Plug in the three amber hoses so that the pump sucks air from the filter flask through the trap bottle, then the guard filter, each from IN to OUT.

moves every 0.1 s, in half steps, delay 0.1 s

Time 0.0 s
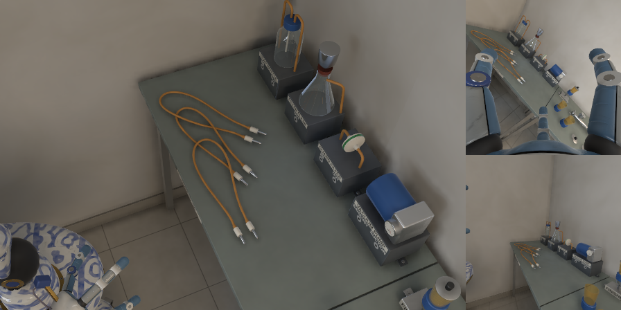C555 R453761365562507578578487439142t500418647i571541647m429541647e375719377

hold
B502501502
B508503506
B517507511
B526511517
B532514522
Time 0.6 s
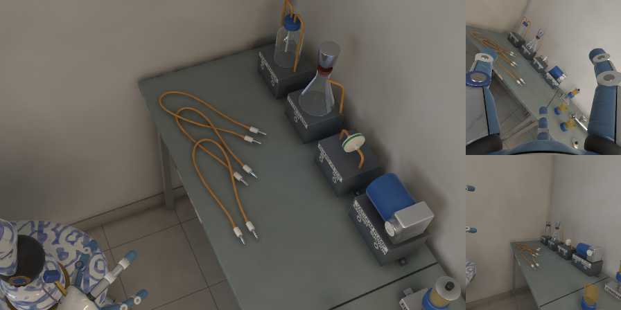C555 R458761369560507580580487441142t500418647i571541647m429541647e378719379

B537516527
B542518530
B545520532
B547521533
B548521533
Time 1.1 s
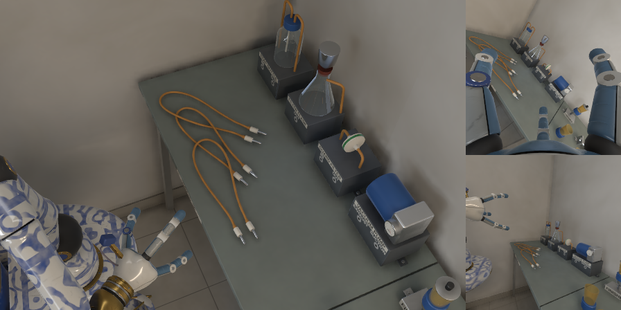C555 R480761392551507586586487450142t500418647i571541647m429541647e398719392

B546520532
B543519531
B538517528
B533514523
B527511518
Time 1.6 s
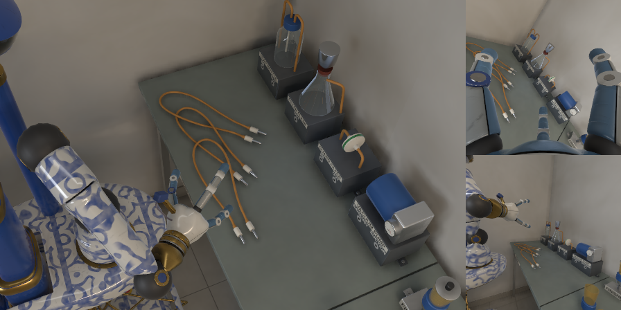C555 R500761418541507591591487460142t500418647i571541647m429541647e420719409

B519508513
B510504507
hold
hold
hold
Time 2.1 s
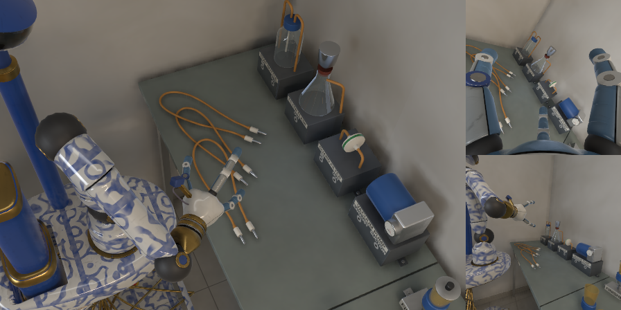C555 R506761426538507592592487463142t500418647i571541647m429541647e427719416

hold
hold
hold
R503512503491500498500t500505500i496498500m504498500
R509528508480500498500t500510500i491495500m509495500
R514548512466500498500t500511500i490494500m510494500
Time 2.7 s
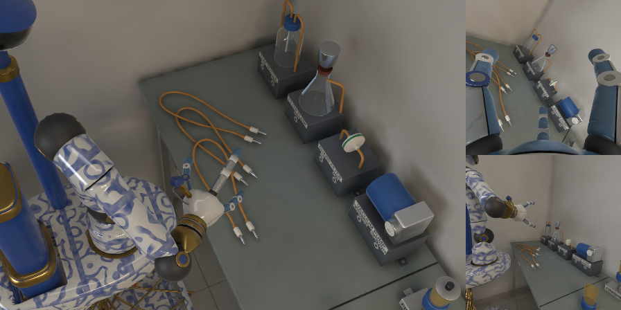C555 R506763427538511592592484464142t500421647i568539647m432539647e427719416

R520564517453500497500t500510500i491495500m509495500
R523576520444498496500t500507500i491495500m509495500
R525580522443496496500t500506500i491495500m509495500
R525582522441494497500t500505500i491495500m509495500
R525582522441492499500t500506500i491495500m509495500
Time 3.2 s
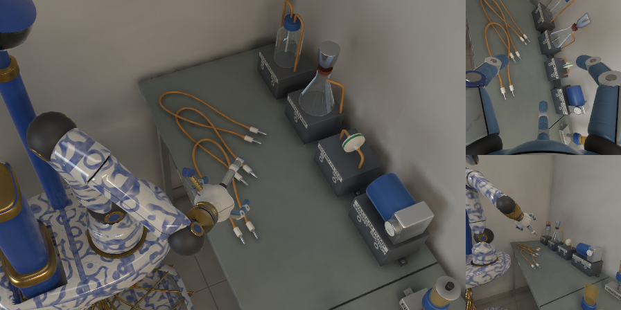C555 R512784432536550579592467478109t500436647i553531647m447531647e423720417

R525582522442492501500t500507500i491494500m509495500
R525582522442490501500t500508500i491494500m509494500
R525582522442488501500t500508500i490494500m510494500
R526582524442488503500t500508500i490494500m510494500
R525580522445488506500t500508500i489494500m511494500
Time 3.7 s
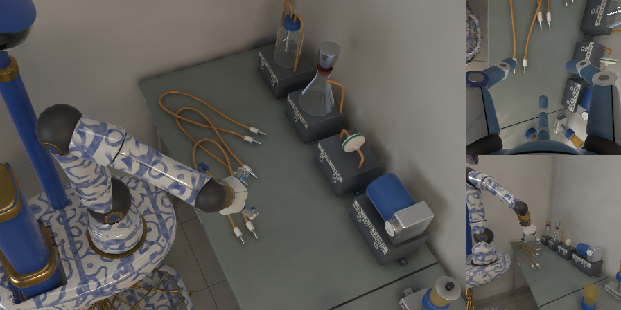C555 R519808437529585545593464508080t500447647i540523647m460523647e427719421

R523574522450486507500t500508500i489494500m511494500
R521566521456486507500t500511499i489494499m511494499
R518558518462490507500t500512499i495497499m505497499
R515554514464490507500t500512500i495497500m505497500
R515552516467490508500t500512500m503498500
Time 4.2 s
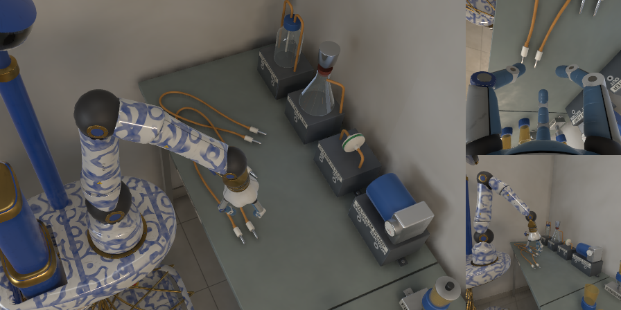C555 R524827442520598509592478532050t500462646i526515646m474515646e443718430

R517550516467490508500t500503499i494497498m506497498
R517550514467490508500t500515495i479488490m521488490
R515548514469490509500t500503500i500501500m500500501
R514544512473492508500t500510497i490494496m509494496
R511534509479494506500t500496503i510506505m490506505
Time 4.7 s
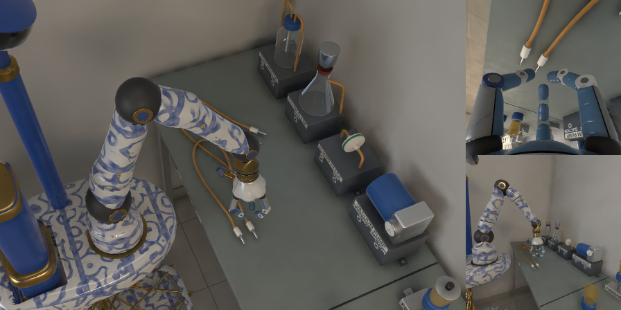C555 R528841445512597480589498545024t500476645i515509643m485509644e461722443

R506522505487496504500
R501510502494498502500m491505503
R500502500
Ri502501500
hold
R500500500t500502500i499499500m502499500
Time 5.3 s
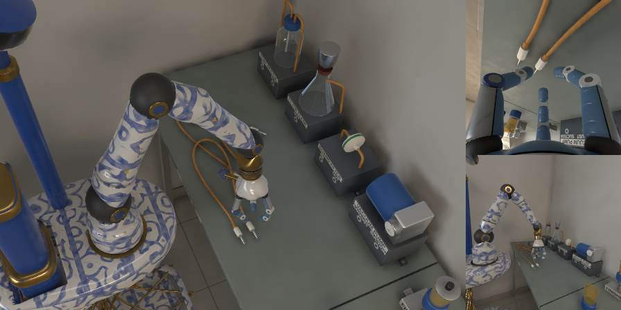C555 R529845446510596472588504547038t500473647i523513647m477513646e468726450

R501510502t500505498i494496498m505497498
R501522502t500502500i499499500m501499500
R502532501
R502536499500498500500m499501501
R503534497
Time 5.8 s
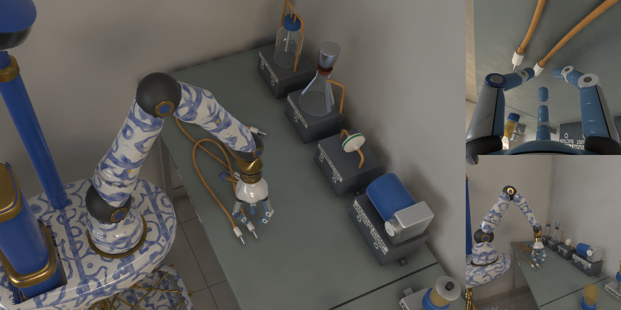C555 R529851446510596472588504547033t500475647i521512646m478512646e471728451

R502530493
R502522493
R500520494t500501500i500500502m502499500
R500516494i501500503m504498500
Ri503501504
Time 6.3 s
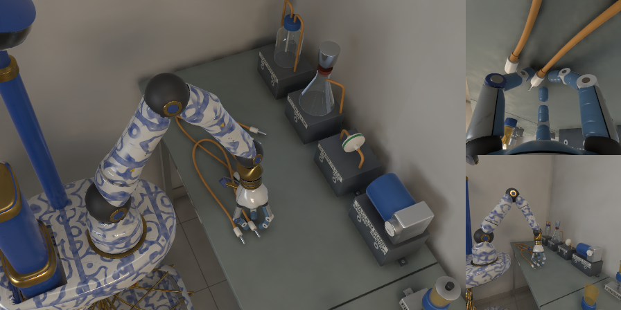C555 R530856446510596473588504548027t500476647i514509643m479512646e475730454

Ri503501504m504498500
Ri503501504m504498500
Ri503501504m504498500
Ri502500503m504497500
Ri502500503m504497500
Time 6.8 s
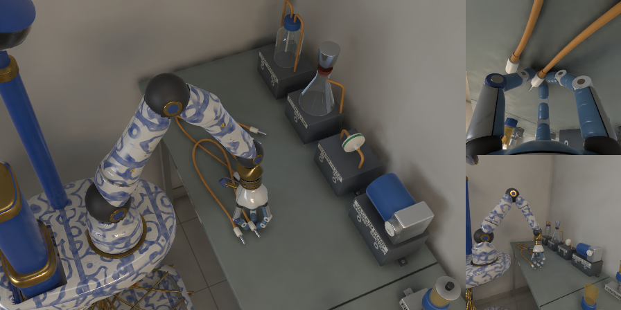C555 R530856445510596473588505548019t500477646i510507643m485509647e475731454

Ri506502503m504497500
Rm504498500
Rm505498500
Rt500504499i500499501m507496497
Rt500516493i485491491m519488486
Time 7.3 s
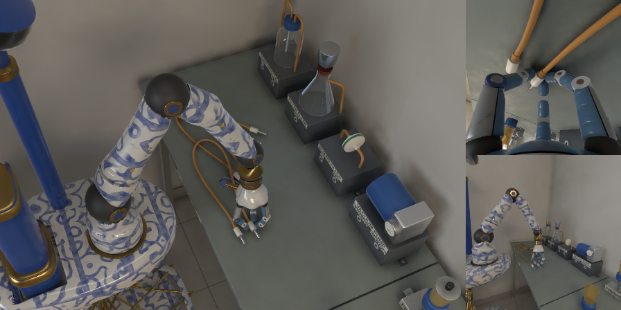C555 R530856445510596472588505547015t500477646i509506643m490506647e475731454

Rt500527485i474484479m529482473
R503508497t500530483i472483474m528482472
R504500499t500528484i474483476m526482475
R504490499i474484477
R501468498505500496500t500526485i477485480m524483478
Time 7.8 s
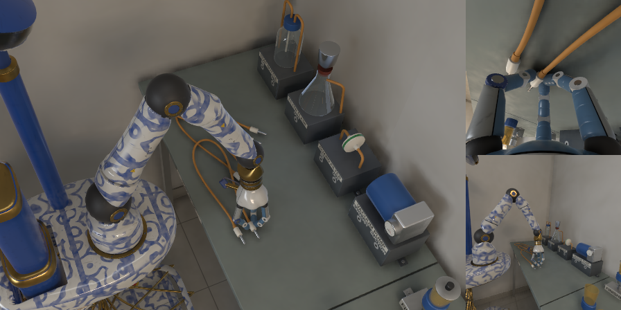C555 R530856445510596472588505547007t500479645i505505642m495504643e475731454

R499450498508500493500t500521490i483488487m517486486
R499450498510498493500t500520490i483489487m516486486
R499462498509498495500
R499478498505500496500
hold
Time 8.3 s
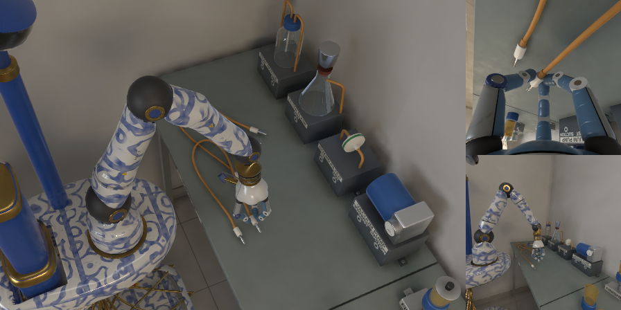C555 R530845445515597480588497548007t500479645i506505642m495504644e467725446

hold
hold
R501514502499500502500t500521489m516485486
R501528502497498503500
R501538502497498503500
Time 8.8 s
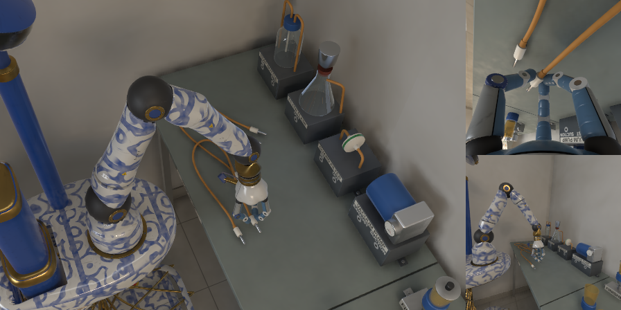C555 R530847445514597479588498548007t500479645i506505642m495504644e467725446

R498540501
R500532500t501521489m515484487
R500520500500500500500t500516493i487491491m512489491
Rt500506498i495497497m504496497
R500498500t500499500i501500500m500500499
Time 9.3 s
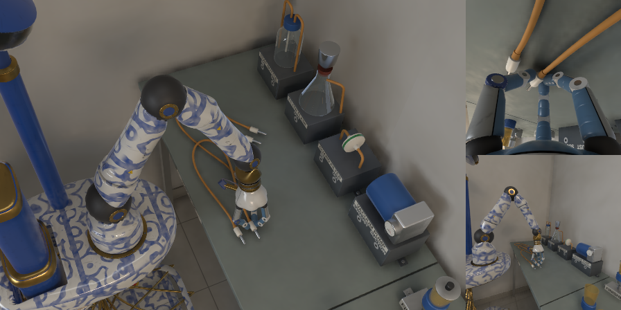C555 R530855445513597478587499549008t500479645i506505642m494504644e473729451

R498490501m499501500
R497482503t500499500i502501500m499501500
R496470507t500499500i502501500m498501500
R495462510t500494500i507504501m494503500
R496466507t500492500i512506502m486507501
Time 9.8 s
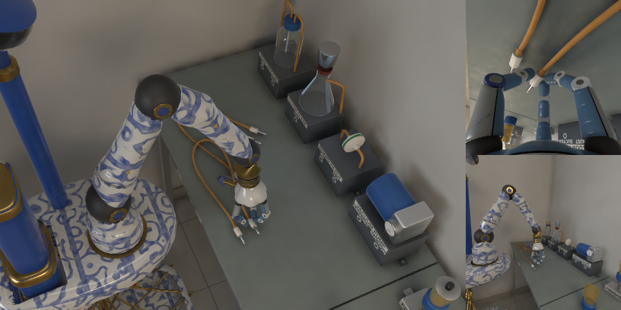C555 R529850446513597478587499549014t500476646i508507643m492506644e470727449

R497476505t500495501i512505503m486507502
R499488502t500499501i509504503
R498496501t500502501i506502502
Rt500504500
Rt500503500
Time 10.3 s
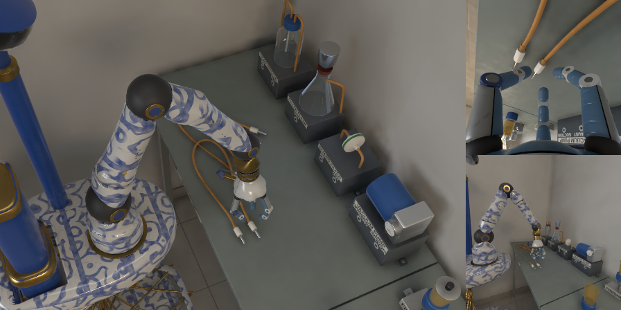C555 R529845447513597478587499549038t500471647i522513646m478513646e466725447

R498500501498500501500m499500500
R493502504496498501500
R488502510495498504500
R486502510493496504500
R486504508495496504500
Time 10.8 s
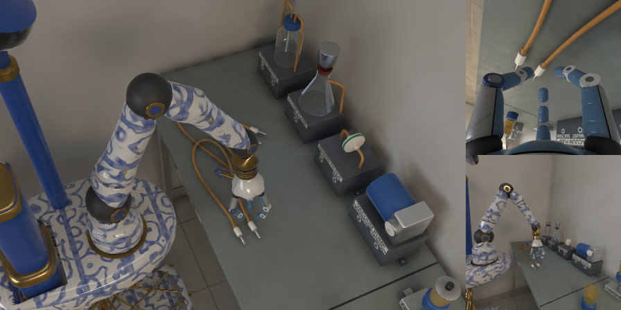C555 R527846448512596475587502550037t500473647i523513646m477513646e466725448

R491504505497498503500
hold
hold
hold
R505506496500502500500t500502500i499499500m501499500
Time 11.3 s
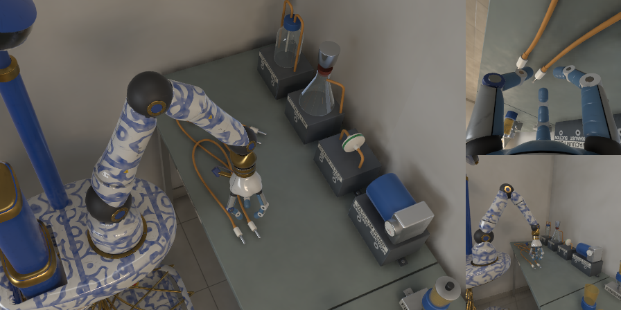C555 R525846449511596473586505551037t500473647i523513646m477513646e466725450

R513514494499504498500t500505498i494497498m506497498
R516522491499504498500t500501500i499500500m501499500
R514528490500504500500
R509530489i502501501
R506528492
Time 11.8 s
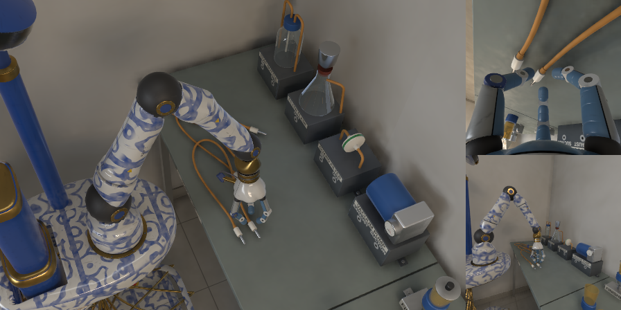C555 R528852447510596472587505548033t500475646i521512646m479512646e471728452

R502522493
R501516496
R500514494t500503500i502501502m502499500
Rt500505500i502500503m504498500
Rt500505500i503501504
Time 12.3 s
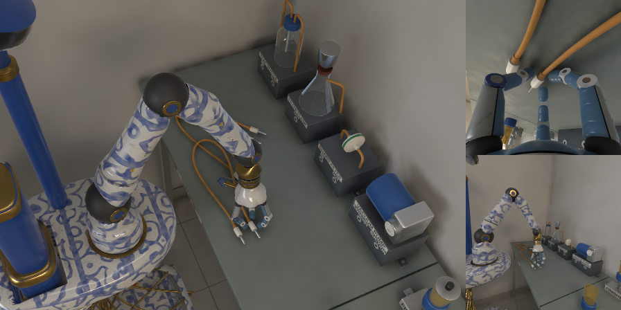C555 R529856446510596473587504549027t500476647i515509642m479512646e474730454

R499506498t500505500i503501504m504498500
Rt500505500i503501504m504498500
Rt500505500i502500504
Rt500501500i502500503m504498500
Rt500502499i505502502m501499499
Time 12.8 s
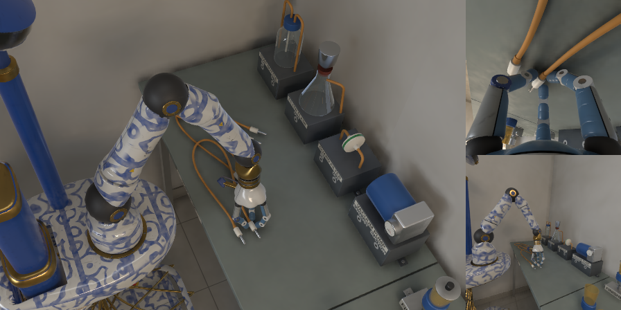C555 R529856446510596473587505548018t500481647i511508644m484510647e474730453

Rt500514494i491494495m516491492
Rt500526486i478487484m528483480
Rt500532480i470482475m534479471
R502498499m527480474
R502488499501500498500
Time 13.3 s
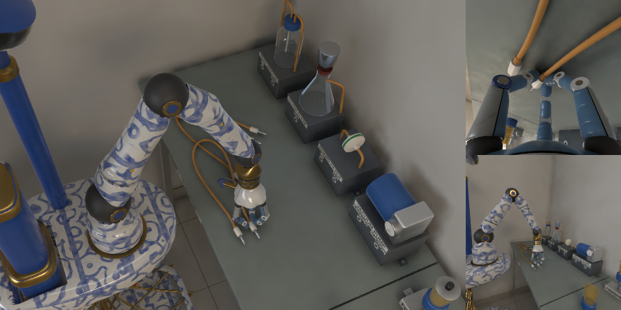C555 R529856446510596472587505548007t500484646i506506642m495509643e474730454

R502466499505500496500t500528483i478484481m522481479
R499450498509498495500t500522487i484487487m516484485
R498450499511498495500t500522488i484488488m516484486
R498460499509498495500
R500478500505500496500
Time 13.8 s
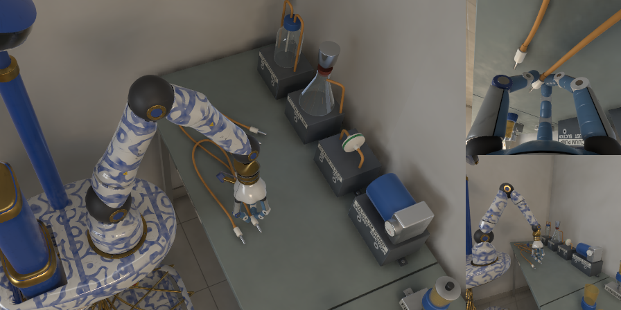C555 R529846446514597479587498550007t500484646i506507642m495509643e467725447

hold
Ri483487487
hold
R502498499500498500500
R507494502502492499500
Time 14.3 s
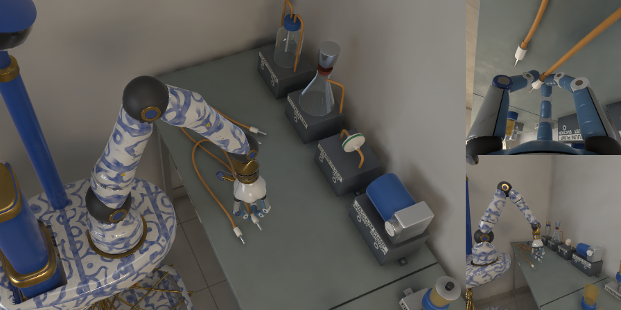C555 R529844446515597480587497549007t500484646i506507642m495509643e465724445

R515490508504484499500
R529484512508470498500
R541480519510456497500
R546478520509450495500
R551480522506448494500
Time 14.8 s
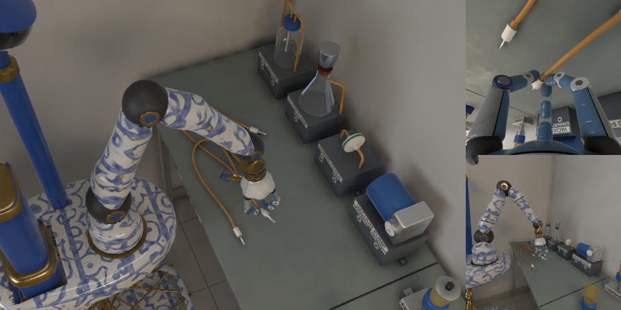C555 R536840449521597491570492571007t500484646i506507642m495509643e465723442

R553486524503446495500t500524486i482486485m518483484
R554492526499444496500t500523487i483487486m517484485
R554496526494444495500t500525485i480485484m519482482
R554498526492444494500t500528483i477484481m522481479
R554500527492444494500t500525485i480485484m519482482
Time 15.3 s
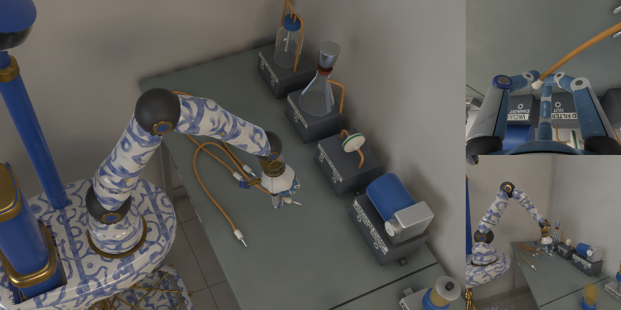C555 R551838457526596502526491596007t500484646i506507642m495509643e471726439

R556502527493446496500t500528483i478484481m522481479
R556506527493446496500t500530481i475482477m525479475
R556508527493446496500
R551512524494452495500t500530480
R548516521497460497500
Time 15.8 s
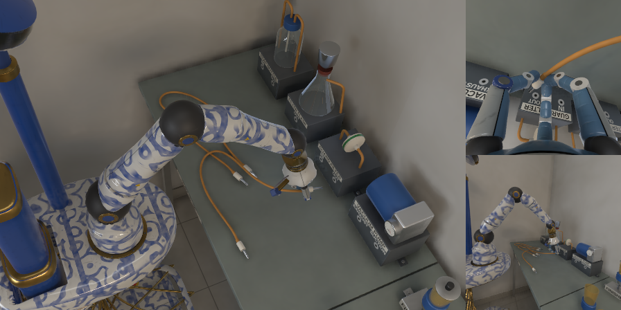C555 R566839464527596509475498597007t500485646i506507642m495509643e484733437

R541520519497474497500
R534522515499488496500
R522518512499496498500
R512512507t500525485i480485483m520482481
R505506503t500522488i484487488m517484486
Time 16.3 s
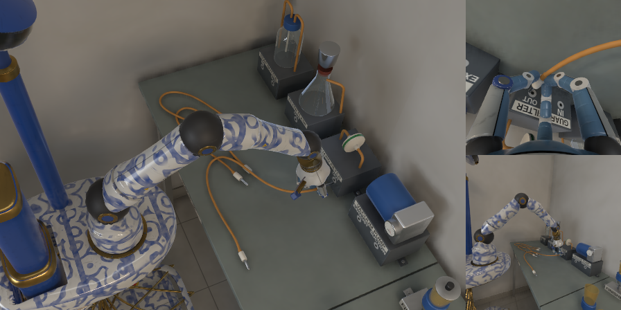C555 R576844469526596511459500591007t500485646i506507642m495509643e494740436

Ri484487487
hold
Rm517484485
Rt500525485i481486484m519483482
R499500502t500526484i479485482m521482480
R498500507t500527484
R499500511i479484482
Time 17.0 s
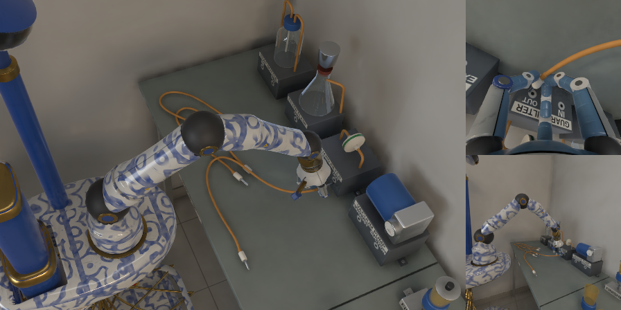C555 R576845469527596511459501591007t500484646i506507642m495509643e494741437

R500500513
R505502509m521481480
R508500506
R512500505500498500500
R512500505
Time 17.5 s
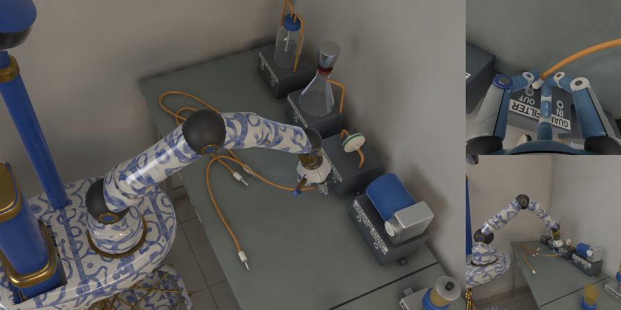C555 R577845472527596511459501591007t500485646i506507642m495509643e495742438

R514500504502498493500
R516498506506496484500
R514498506510498476500
R515500508512498471500t500530481i475482478m524479476
R514500506514498469500t500533478i472481473m527478471
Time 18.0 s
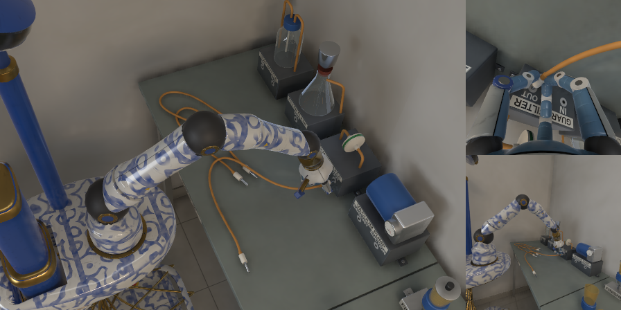C555 R580845473536592515457502590007t500485646i506507642m496509643e495742438

R514496506515500468500t500535474i469479468m529476466
R519498509511500476500
R526496511509500481500m528476467
R534496515t500535475
R536498516t500534476
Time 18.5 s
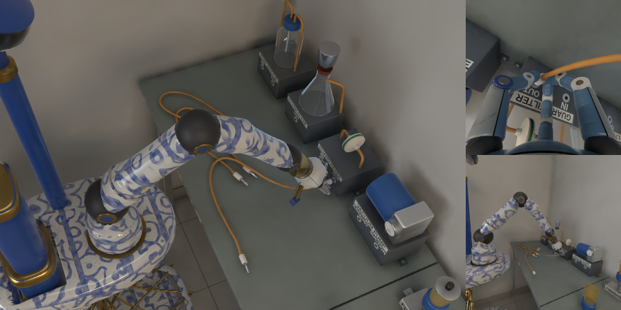C555 R581845473554581523458502591008t500486645i508508643m499510642e492739436

R527498513
R527498513
R527498515
R525498513
R517498507
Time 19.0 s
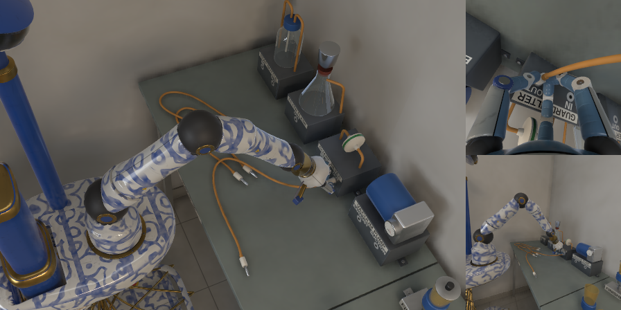C555 R584845474555580524458502591008t500486645i509508643m500510642e494740437

R506498505
R499498502
R496498499
R496498499
hold
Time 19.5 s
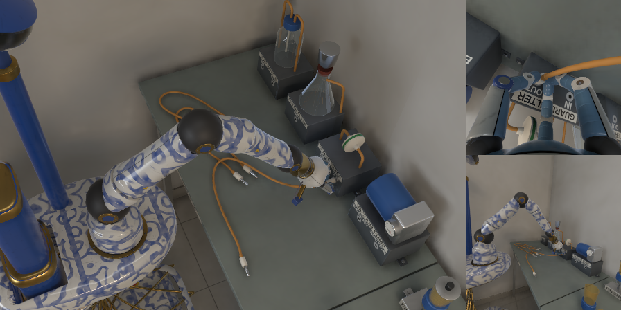C555 R583845474556579524458502591008t500486645i508508643m499510643e493739437

hold
R498498501t500530479i471480472m526480471
Rt500515491i486488489m511489489
R498498501t500495499i507501501m489502501
Rt500487502i516505504m481507504
R493492498t500487501i518507504m482507504
R488486493t500490502i516506504m485502504
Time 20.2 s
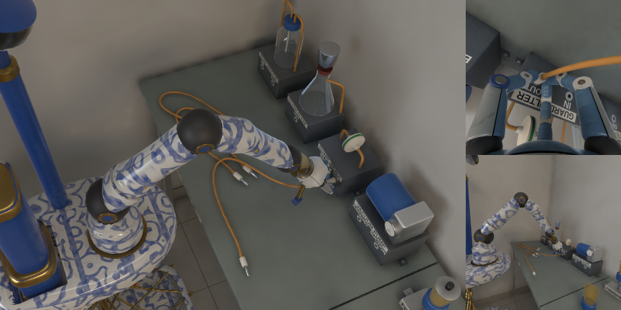C555 R583845474556579525458502591017t500481645i512509644m491511643e492739437

R480474489t500497500i505503501m493499501
R473468487501502502500t500501500i500501500
R465468479503510510500i498499500
R457474469503518518500
R454482459505530524500i499499500
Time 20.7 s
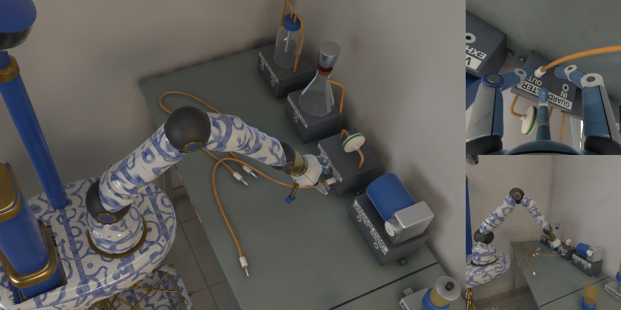C555 R577838471555580524461500592039t500473646i524514647m477514647e485733434

R450490452505538530500
R447492449505544532500
R448494447504548528500e466482519
R446496445505550524500
R441498445508552520500
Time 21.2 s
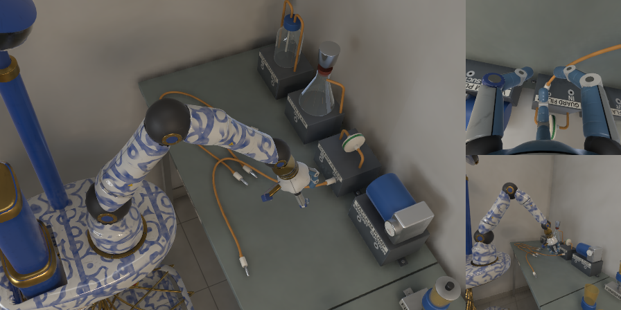C555 R563835458540591511496489599038t500473646i524514647m477514647e476727435

R440498441508554514500
R438500441510554512500
R438502441509554510500
R438504439507554508500
R441508443501554510500
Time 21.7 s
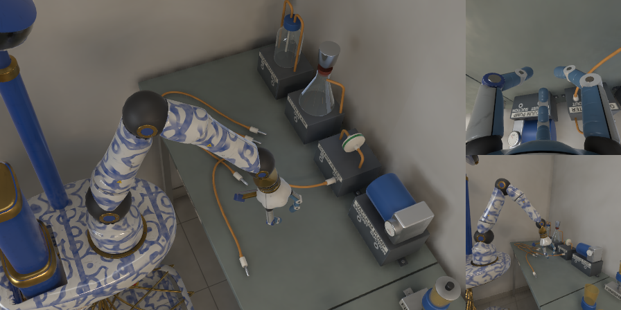C555 R546835442531595502546483587038t500473646i524514647m477514647e465723434

R444514446496552514500
R449522449490550516500
R451528450486550515500
R455530455483548513500
R456530459483542512500
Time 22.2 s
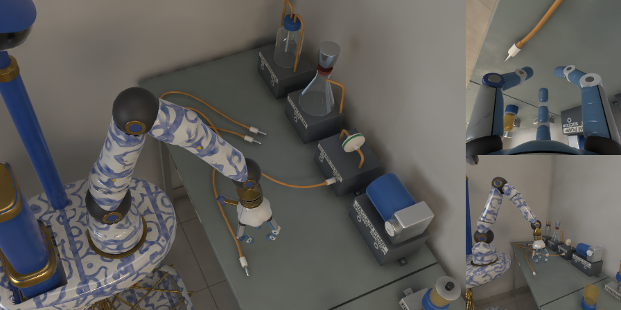C555 R531840426518597485583493555038t500473646i524514647m477514647e461722436

R467522468486532508500
R479512479489522505500
R491506490
R497502497498502501500
hold
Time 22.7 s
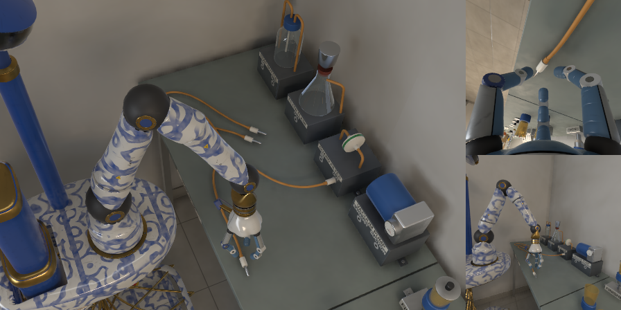C555 R523845418506596471595504532038t500473646i524514647m477514647e466723439

hold
R500510506t500502500i498499500m502499500
R500520508t500505499i493496498m506496498
R502528506t500501500i498499500m501499500
R500532500500502500500
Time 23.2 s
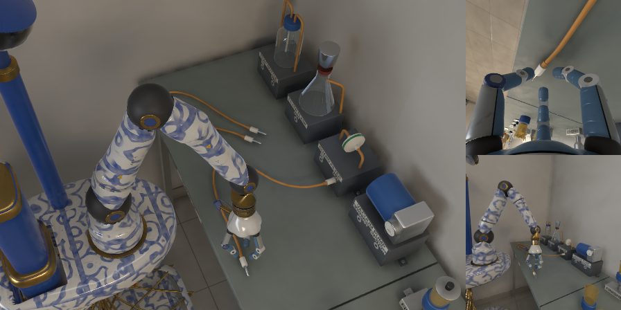C555 R523848419506596471595504532031t500476646i520512646m480512646e467724440

R501532496
R500528494
R500522494
R500516494i502501501
R500512494t500504500i499499502m504498500
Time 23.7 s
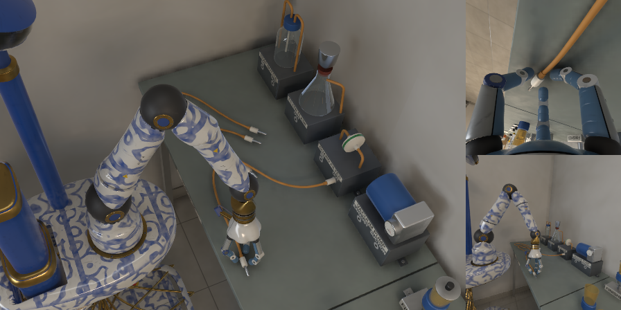C555 R523855419506596471595504531030t500475646i517510644m478512646e474727443

Ri501500503
Rt500505500m504498500
Rt500504500i502500503m504498500
Rt500504500m504498500
Rt500505500i502500503m504497500
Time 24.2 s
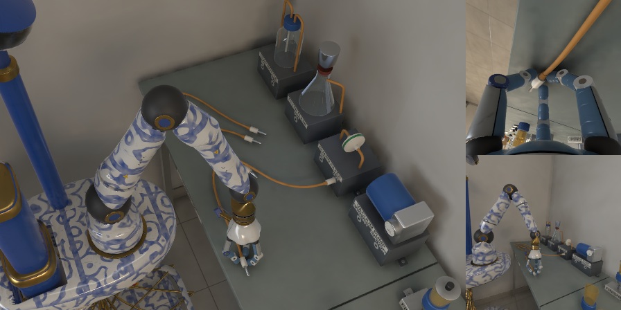C555 R523856418505596471595504531020t500480646i511508643m483510647e474728443

Rt500500501i501500503m504497500
Rt500505498i499499500m507496497
Rt500517491i486491490m521488486
Rt500528483i475484479m531482474
R502502499500500500500t500531481i472482475m531480471
